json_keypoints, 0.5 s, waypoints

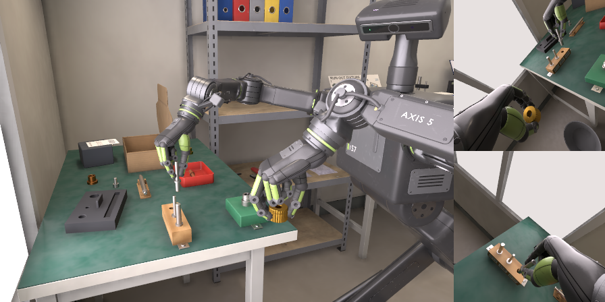R 581 -28 131, -7 13 -99, 90 43 -1, 0, tips 15 36 125, 16 56 126, 6 45 65, -10 42 57, -21 41 52. L 400 231 144, 0 -1 -100, -99 16 0, 25, tips 15 -27 124, 24 -68 125, 6 -66 125, -11 -43 56, -22 -42 51. Base. Camera 574 732 417, -15 -94 -29, -99 16 0
{"right": {"points": [588.7, -43.5, 249.5, 571.5, -32.1, 130.9, 589.6, -23.6, 130.8], "thumb": [14.7, 36.3, 124.7], "index": [15.9, 56.5, 125.6], "middle": [6.3, 44.7, 64.6], "ring": [-10.3, 41.7, 57.4], "little": [-21.5, 40.9, 52.4]}, "left": {"points": [399.6, 231.9, 263.6, 377.4, 234.6, 143.6, 422.0, 227.5, 143.7], "thumb": [15.1, -27.1, 124.1], "index": [23.6, -68.0, 125.2], "middle": [6.2, -66.4, 124.8], "ring": [-10.5, -42.7, 55.8], "little": [-21.8, -42.1, 50.6]}, "base": [0.0, 0.0, 0.000]}

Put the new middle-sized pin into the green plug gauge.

{"right": {"points": [438.9, -37.4, 250.4, 421.5, -26.1, 131.8, 439.5, -17.6, 131.7], "thumb": [15.1, 44.7, 121.7], "index": [17.0, 47.9, 122.7], "middle": [6.2, 44.7, 64.5], "ring": [-10.5, 42.0, 57.1], "little": [-21.1, 40.8, 52.3]}, "left": {"points": [399.1, 231.4, 264.3, 384.3, 232.9, 144.2, 414.1, 228.2, 144.3], "thumb": [18.1, -55.1, 114.1], "index": [21.4, -51.0, 120.1], "middle": [6.2, -54.5, 120.8], "ring": [-10.1, -42.6, 55.8], "little": [-21.4, -42.1, 50.5]}, "base": [-0.1, 0.1, 0.000]}
